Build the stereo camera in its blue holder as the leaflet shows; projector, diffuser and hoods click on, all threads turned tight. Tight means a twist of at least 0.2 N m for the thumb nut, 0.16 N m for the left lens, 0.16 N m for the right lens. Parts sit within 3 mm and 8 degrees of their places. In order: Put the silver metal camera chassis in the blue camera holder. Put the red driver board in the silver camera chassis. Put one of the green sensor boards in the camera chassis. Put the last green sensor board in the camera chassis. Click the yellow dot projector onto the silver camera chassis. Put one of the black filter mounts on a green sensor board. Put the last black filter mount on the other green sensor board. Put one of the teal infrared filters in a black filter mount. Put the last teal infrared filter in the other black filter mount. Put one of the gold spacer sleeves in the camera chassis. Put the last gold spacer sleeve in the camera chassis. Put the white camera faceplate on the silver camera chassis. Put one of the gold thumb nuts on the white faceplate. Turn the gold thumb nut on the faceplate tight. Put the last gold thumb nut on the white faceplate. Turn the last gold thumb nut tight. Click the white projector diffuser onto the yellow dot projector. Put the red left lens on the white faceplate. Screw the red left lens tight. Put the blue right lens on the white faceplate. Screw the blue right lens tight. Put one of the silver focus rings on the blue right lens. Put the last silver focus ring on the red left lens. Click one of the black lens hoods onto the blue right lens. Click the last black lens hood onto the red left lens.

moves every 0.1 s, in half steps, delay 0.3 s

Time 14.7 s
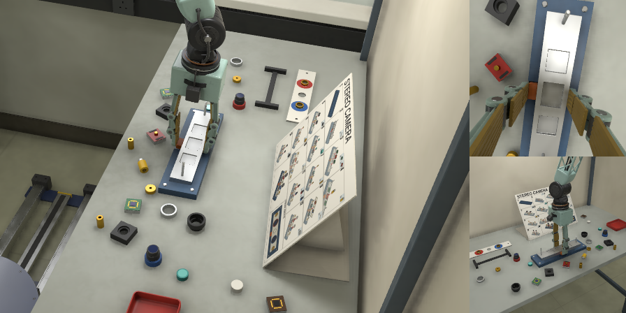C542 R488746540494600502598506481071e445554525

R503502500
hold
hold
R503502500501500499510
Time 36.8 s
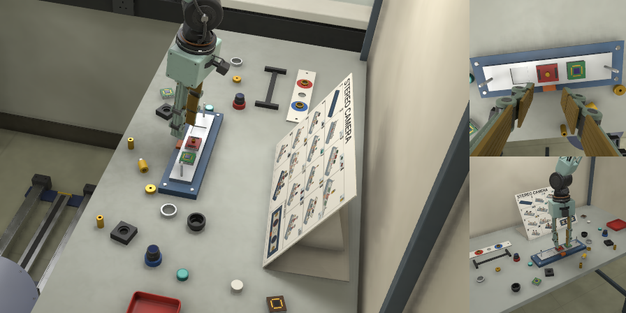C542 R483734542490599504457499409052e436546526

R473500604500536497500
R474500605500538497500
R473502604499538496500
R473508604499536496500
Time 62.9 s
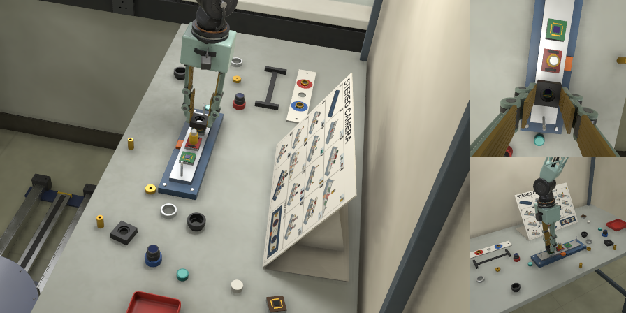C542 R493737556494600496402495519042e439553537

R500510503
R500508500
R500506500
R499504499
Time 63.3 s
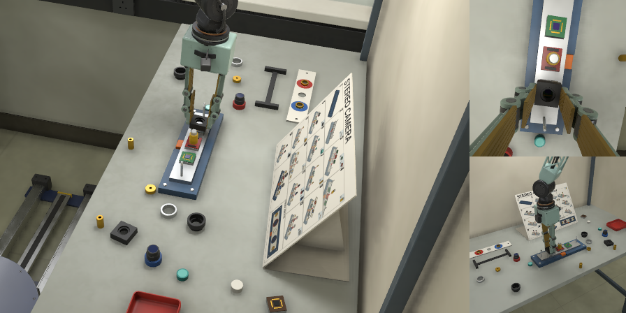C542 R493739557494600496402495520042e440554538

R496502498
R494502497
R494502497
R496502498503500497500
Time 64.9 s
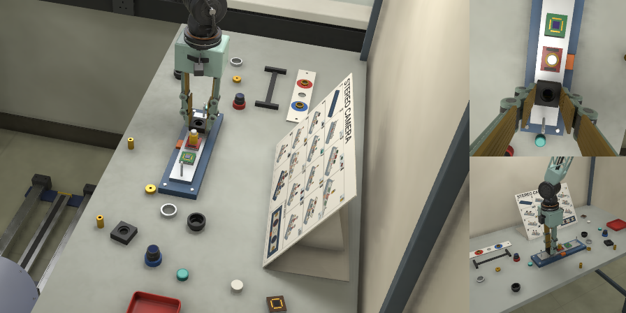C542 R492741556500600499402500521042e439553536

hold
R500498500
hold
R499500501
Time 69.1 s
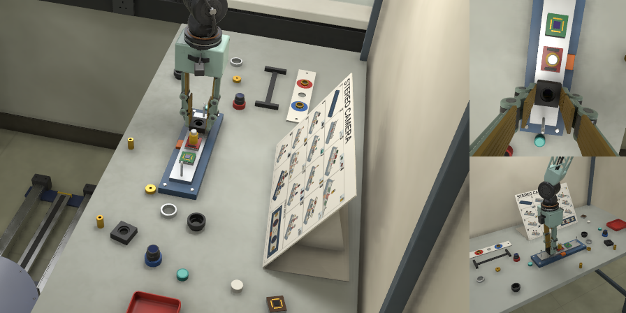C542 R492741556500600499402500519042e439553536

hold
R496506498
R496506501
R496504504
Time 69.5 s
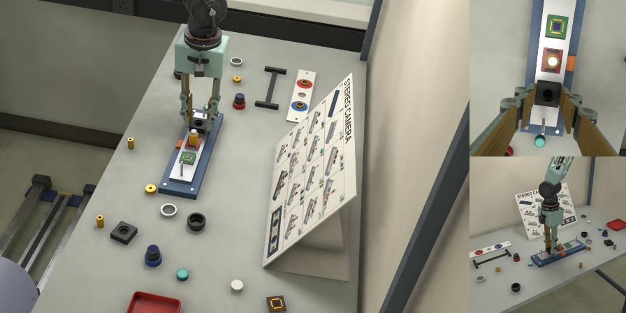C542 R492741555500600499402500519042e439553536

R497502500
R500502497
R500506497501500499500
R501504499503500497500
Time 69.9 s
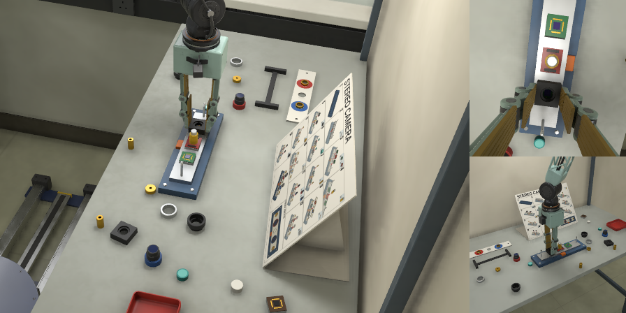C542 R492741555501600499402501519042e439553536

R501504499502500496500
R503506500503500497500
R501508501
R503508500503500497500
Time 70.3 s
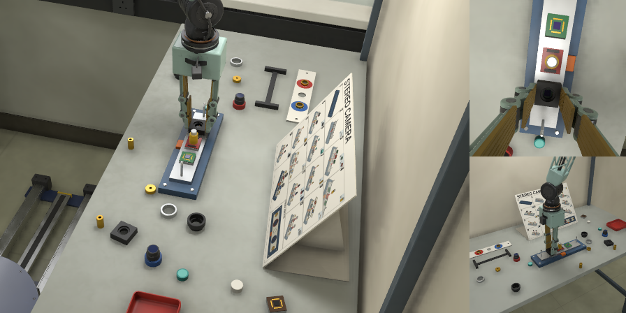C542 R492742555502600500402502519042e439553536

R501508501503498497500
hold
R500506500503500500500
hold
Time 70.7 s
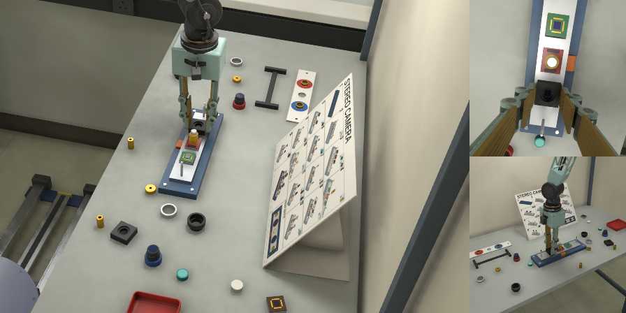C542 R492742555503600502402502519042e439552535

R503506500
R501506501
R500506500
R499506499
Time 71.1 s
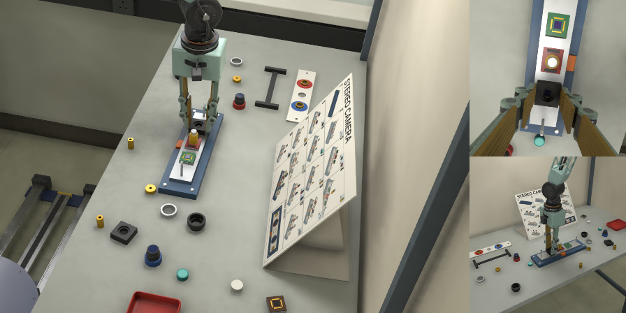C542 R492742555502600503402502518042e439552534

R497506500
R497506503
R500506503
R501506504
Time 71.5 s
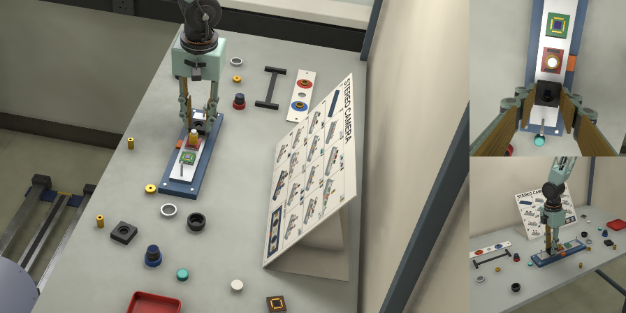C542 R492742555503600503402502518042e439552534

hold
R501504501
R503504500
R503506497
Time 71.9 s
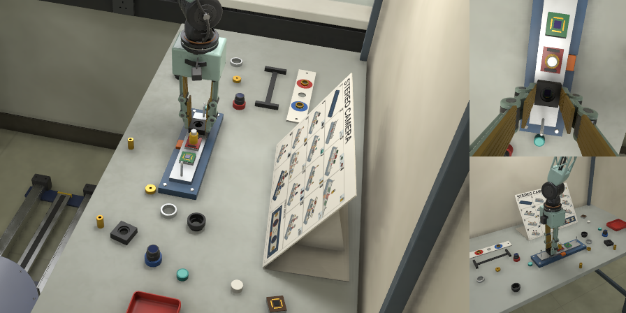C542 R492742555502600502402502519042e439552535

hold
R503506497
R503504497
R500506494
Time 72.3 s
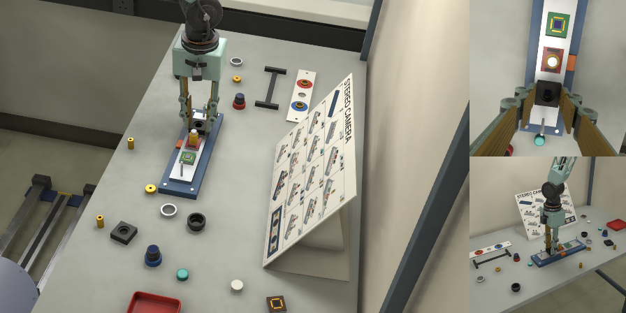C542 R492742555502600503402501519042e440552534

R497506497
R496506498
R494506500
R493506498
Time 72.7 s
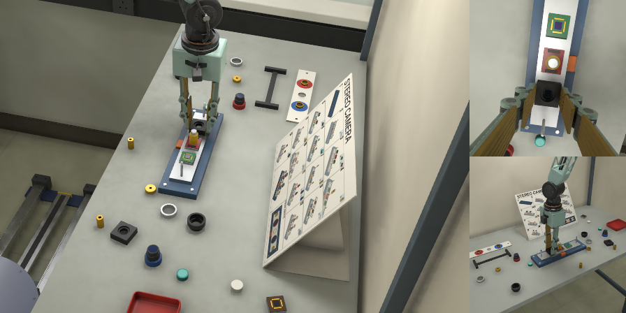C542 R492742555502600503402502519042e440552534

R493506501
hold
R494506503
R493506504
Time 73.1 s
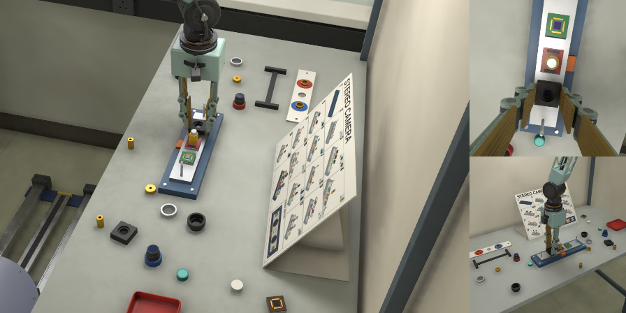C542 R492742555503600503402503519042e439552534

R494506505
R495506507
R498506504
R501506501
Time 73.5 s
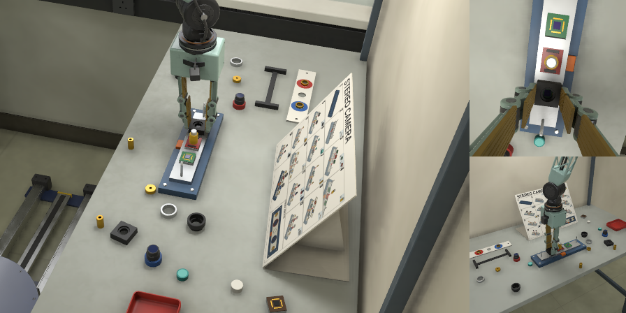C542 R492742555504600503402503519042e439552535

R503506497
R503506497
R501506501
R500506503501502499500
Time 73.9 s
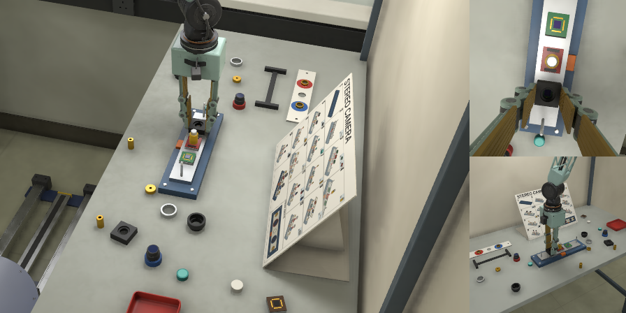C542 R492742555502600502402502519042e439552535

hold
hold
R499504501
R500506500
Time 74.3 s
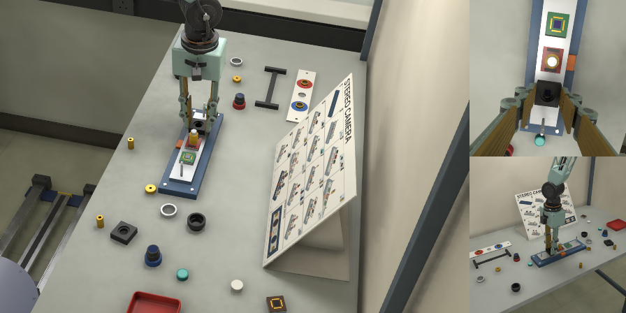C542 R492742555502600503402502519042e440552534

hold
R500506500500498500500
hold
R500504500
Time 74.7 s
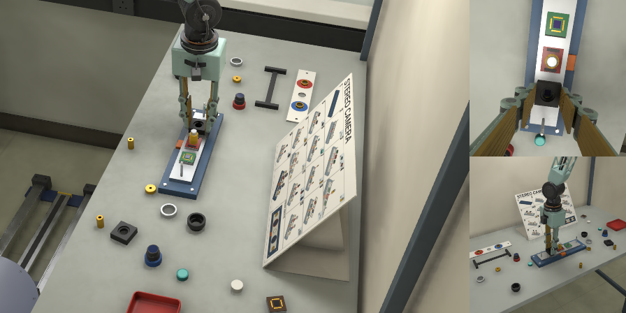C542 R492742555503600503402502519042e439552534

R503504500
R504506502
hold
R506506500
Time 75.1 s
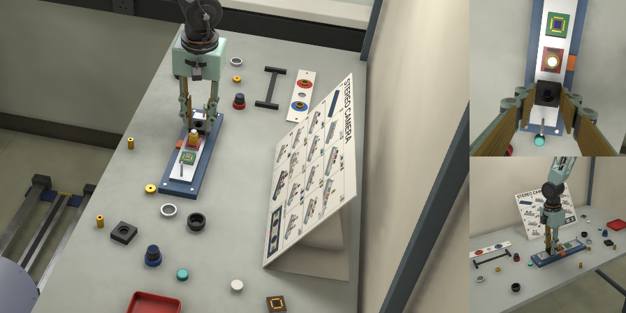C542 R492742555502600503402502519042e439552535

R506504500
R503504500
hold
R500506500
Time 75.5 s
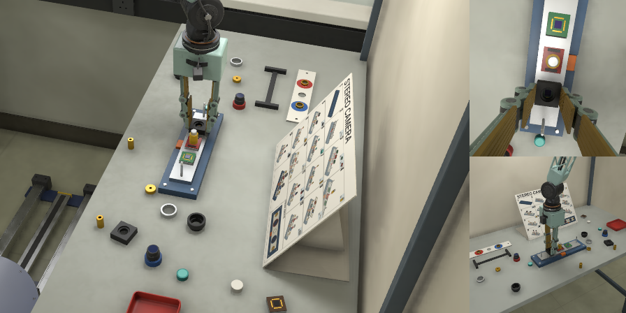C542 R492742555502600503402501519042e440553535

R500506500501502499500
R501506501
R504504499
hold
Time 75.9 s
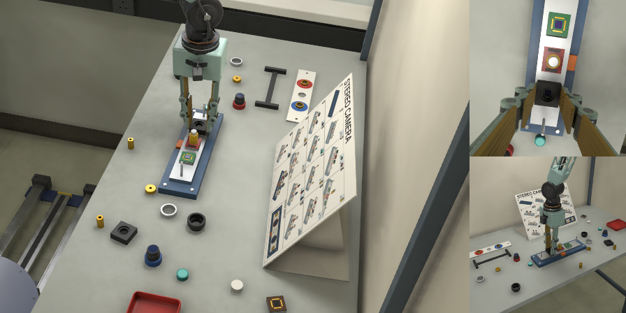C542 R492742555502600503402502519042e440552534

R507506499
R506506497
R507504496
R506504495
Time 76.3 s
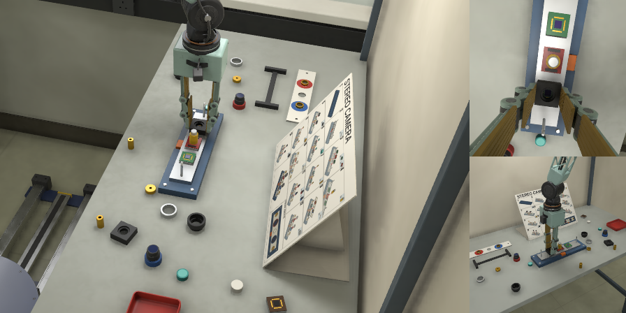C542 R492742555502600503402501519042e440553534

R507506493
R505506493
hold
R501500501500500500500
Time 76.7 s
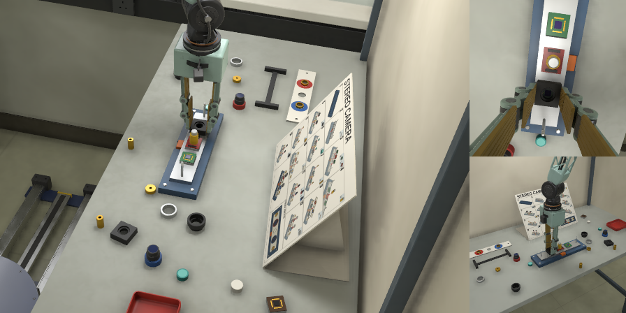C542 R493742555501600504402501519042e440553533

hold
hold
hold
hold
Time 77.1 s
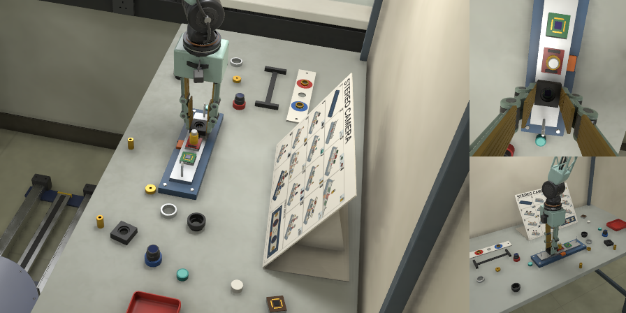C542 R493742555501600504402500519042e440553533

R501500499500500500510
hold
hold
hold
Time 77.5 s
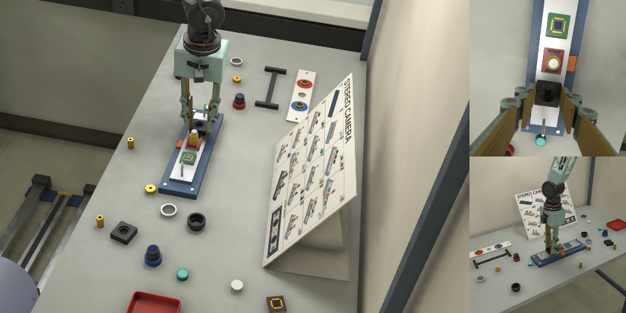C542 R493742555501600504402500519042e440553533

hold
hold
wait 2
R500488500500500500507
R497472497
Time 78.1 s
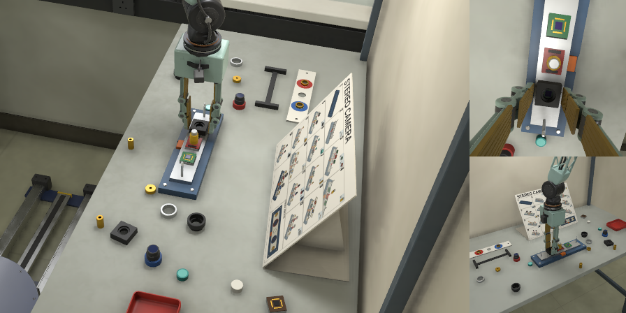C542 R493742555501600504402500519053e440553533

R490452480497504500500
R479444454496506501500
R468454426496508501500
R459472408494508503500
R455490398493508504500
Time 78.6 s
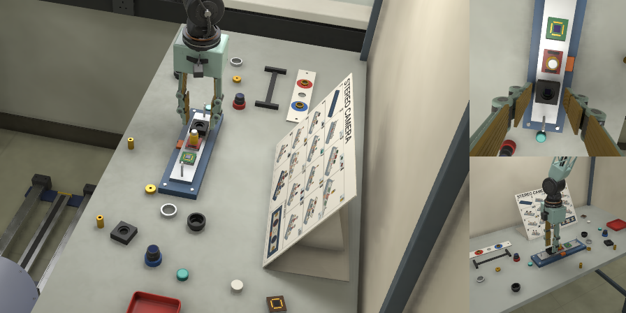C542 R492737553501600504402501520060e437549531

R453496396493508504500
R452500395493508504500
R453500396490510504500
R453500396490510504500
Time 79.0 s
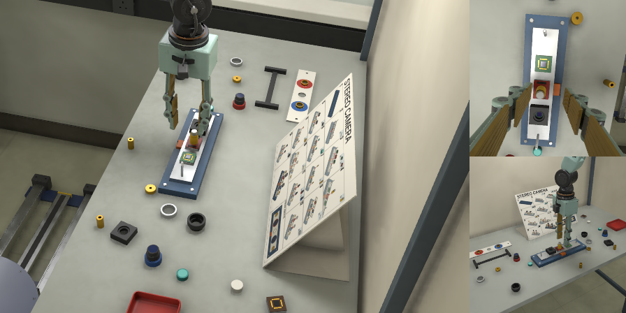C542 R484729536501600501403501525060e431540521

R452502395490508504500
R453502393491508505500
R452500395490508504500
R453502396490508504500
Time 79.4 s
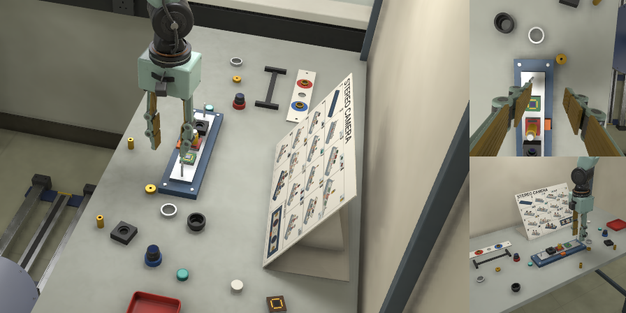C542 R476729517500600498405501531060e429536509

R452502395490508504500
R455510395491510505500
R456520402491510505500
R464536419490508504500
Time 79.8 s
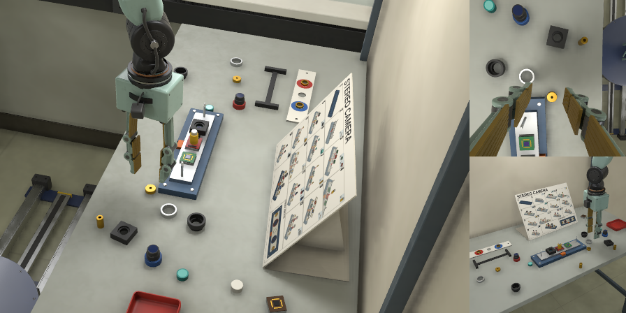C542 R466729495499600494407501536060e427534496

R473546441490506504500
R486542467
R495530486494502503500
R500514497
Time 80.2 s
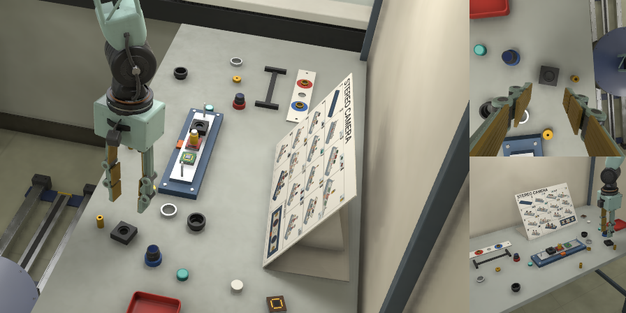C542 R456734473496600491409500542060e429535483

hold
hold
hold
hold
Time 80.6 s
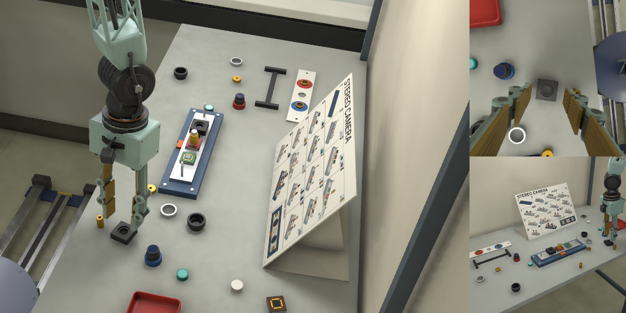C542 R454740468495599488410500544060e435541481

R500512500
R500524500
R503538500
R501540499
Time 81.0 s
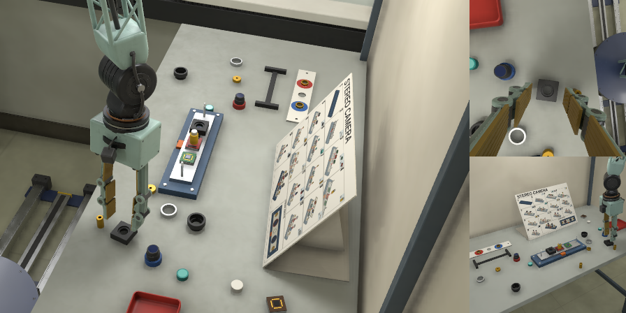C542 R454740468494599487410501544060e435541481

R500534500
R500522500500500500500
R501508501
hold
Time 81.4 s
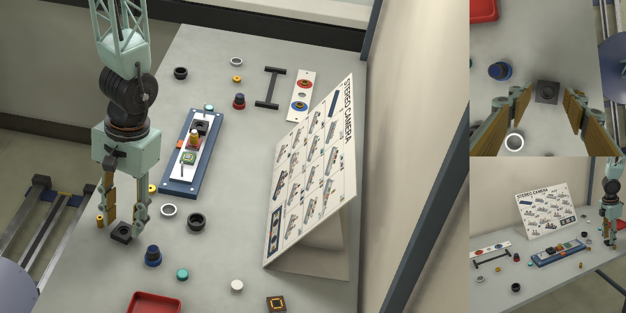C542 R454746468494599487410500544060e441547481

hold
R500500500500500500460
R500500500500500500460
R500500500500500500460
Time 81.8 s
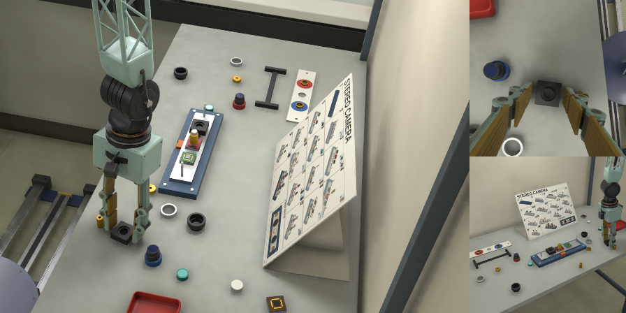C542 R454750468494599487410500544060e444549481

R500500500500500500460
R500500500500500500490
R500500500500500500490
R500500500500500500490
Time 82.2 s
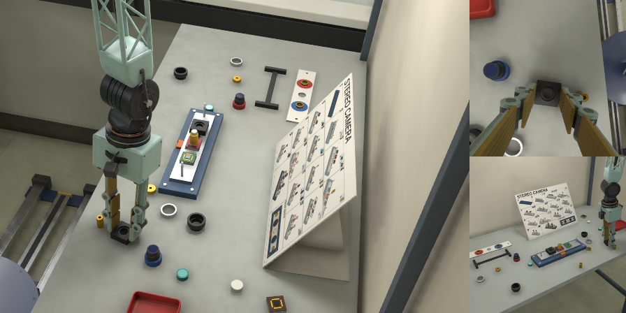C542 R454750468494599487410500544043e444549481

hold
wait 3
R501488499
R501474499500498500500
R501450504499496501500
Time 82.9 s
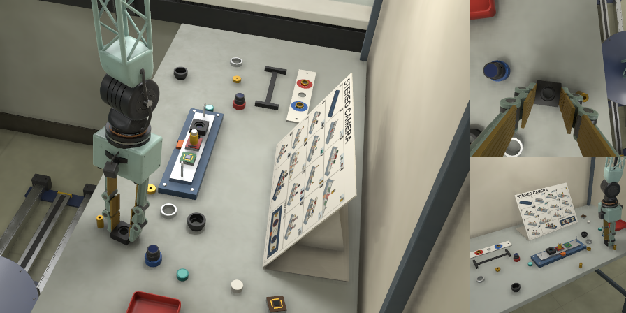C542 R454750468494599487410500544043e444549481

R505432512499494501500
R513418526500492503500
R522416542500492503500
R534432564500492506500
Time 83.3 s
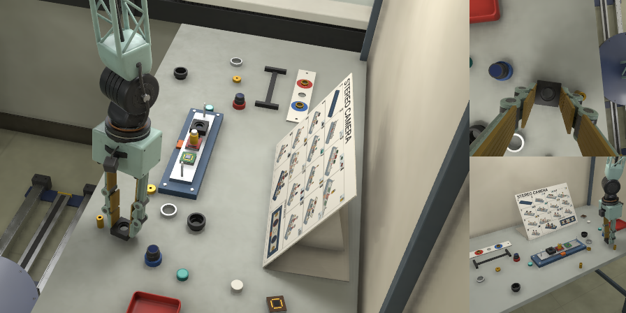C542 R455745468494599487410501543043e439545481

R545452581500490506500
R553476590500490506500
R556490593500490503500
R557500594501490501500
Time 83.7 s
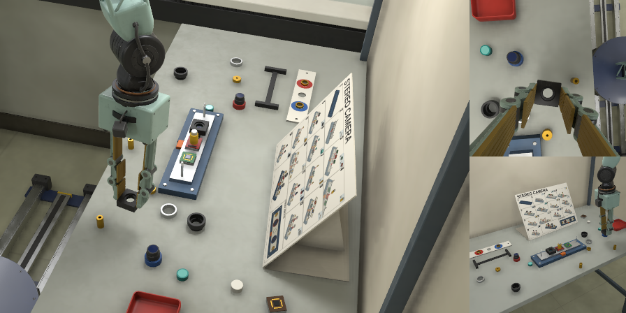C542 R459728477494599486407500538043e426533490

R555502596501490501500
R555504596503490500500
R555506596503490500500
R556516593503490500500
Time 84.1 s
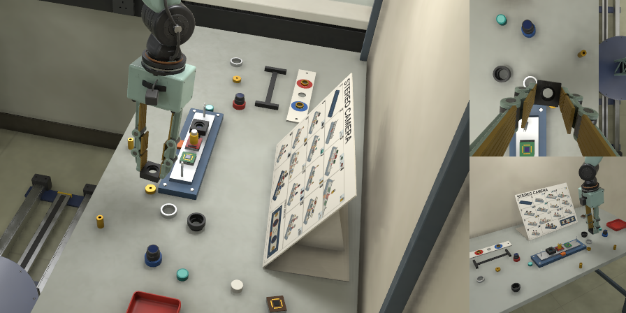C542 R470724495492598483405497531043e428534504

R552530588501492501500
R541544571500492500500
R529554549501492499500
R516548526
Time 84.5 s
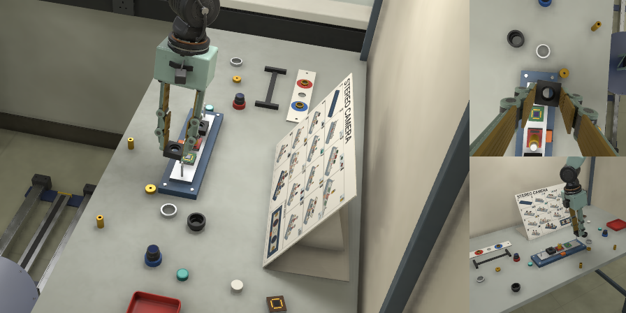C542 R481725515491598482403496524043e432540517

R507534510
R501516501
hold
hold
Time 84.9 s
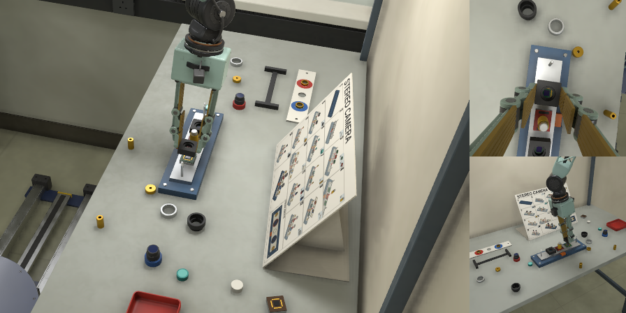C542 R488735526490598481402494520043e440550526

hold
R501508501
R501512504
R501514504
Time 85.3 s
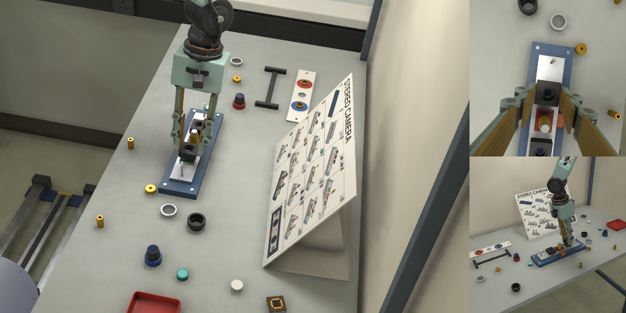C542 R488737527492598482402495520043e441550526

R500510503
R500508500
R500506500
R499504499
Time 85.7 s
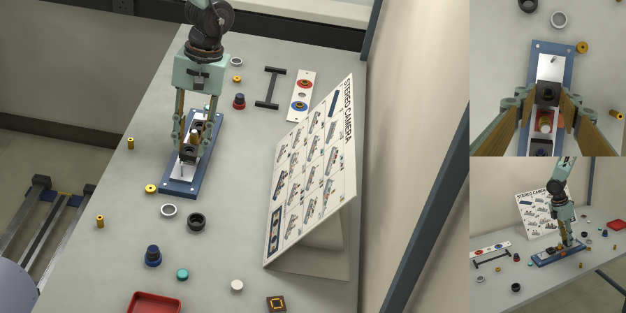C542 R488739527491598482402495520043e442552527

R497502497
R497500497
R497500497
R496502498503498497500
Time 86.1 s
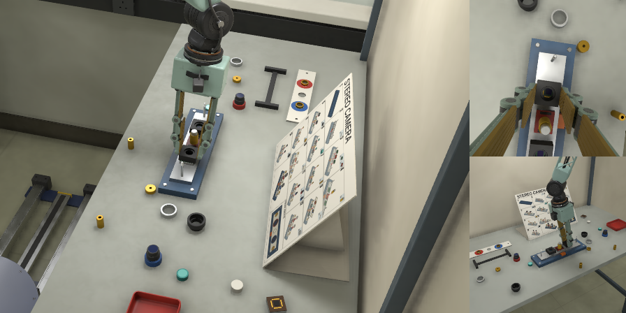C542 R488740527492598482402495520043e442553527

R496502498505498493500
R497504500506500492500
R500506500505500493500
R500506500502500496500
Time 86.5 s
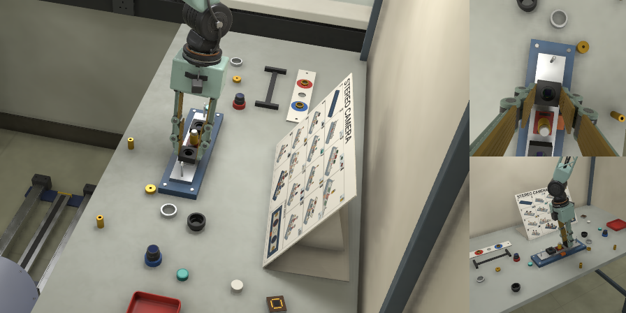C542 R487740527492598483402496519043e442552526

R500504500
hold
hold
R500502500500500500510
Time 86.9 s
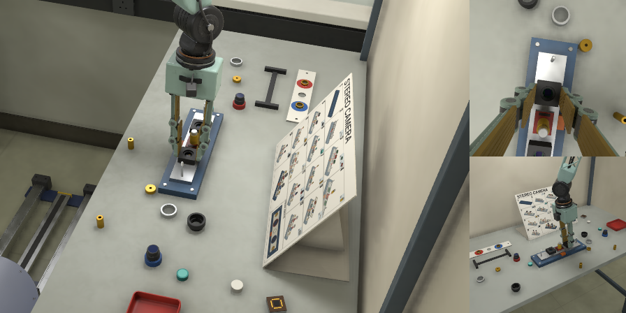C542 R487741527497599486402500519043e441551525

hold
hold
hold
hold
hold
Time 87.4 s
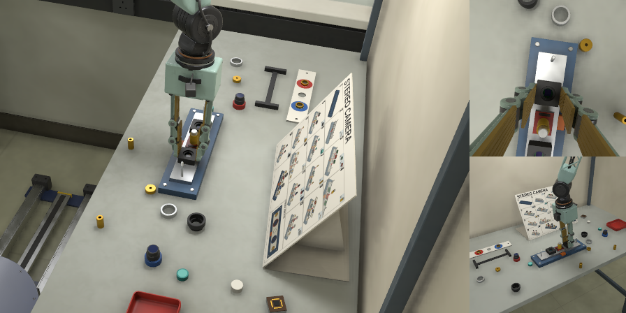C542 R487742527497599486402500519043e441551525

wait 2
R500488500
R501474504500500500488
R506456527503498500500
R512452554504494499500
R518462584506492500500
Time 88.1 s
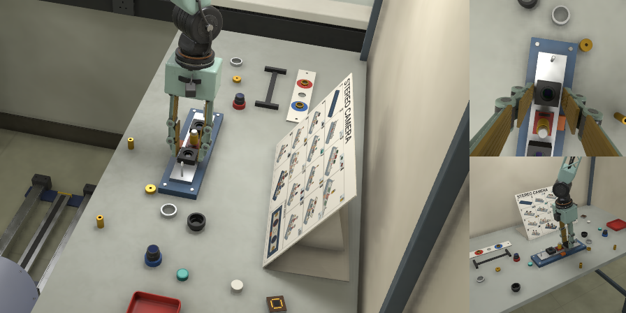C542 R487741527498599486402500519053e441550525

R520480604506492500500
R524494614508492500500
R522500616508492500500
R525502616510492499500
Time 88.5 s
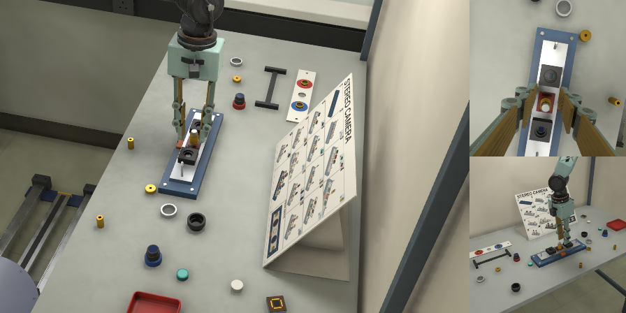C542 R489732537499599488401501515041e435546529

R523506617510492499500
R522510616510490499500
R521522611510490499500
R519540591510492499500
